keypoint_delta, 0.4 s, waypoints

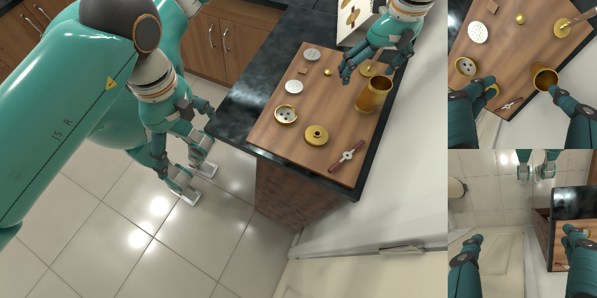R -112 367 206, 0 100 0, 51 0 86, 126, tips 0 -75 146, 12 74 147, -12 74 147. L 293 436 400, 0 100 0, 100 0 9, 86, tips 0 52 145, 12 -51 147, -12 -51 147. Base. Camera 1407, -10 89 44, 99 11 0

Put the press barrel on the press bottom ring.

R500500500500500500500500500 L550508506503498517500500481t500500500i500500500m500500500
